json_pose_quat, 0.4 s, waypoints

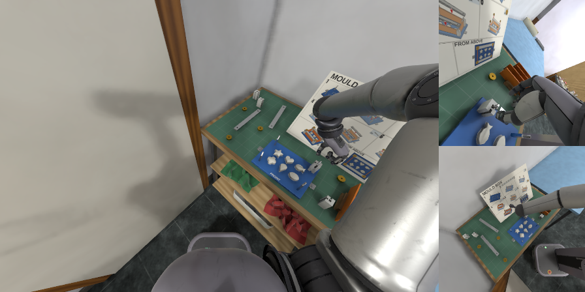R 397 -390 891, 0 0 -100, -74 -68 0, 26, tips 13 13 105, 13 66 106, 5 37 63, -8 34 55. Base. Head 0 54. Camera 123 -2 1349, 58 0 -81, 0 -100 0
{"arm": {"position": [0.397, -0.390, 0.891], "rotation": [0.001, 0.916, -0.402, -0.001], "gripper": 0.026, "thumb": [0.013, 0.013, 0.105], "index": [0.013, 0.066, 0.106], "middle": [0.005, 0.037, 0.063], "ring": [-0.008, 0.034, 0.055]}, "base": [0.000, 0.000, 0.000], "head": [-0.001, 0.949]}

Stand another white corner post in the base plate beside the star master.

{"arm": {"position": [0.397, -0.390, 0.895], "rotation": [0.000, 0.916, -0.402, 0.000], "ring": [-0.008, 0.034, 0.054]}}
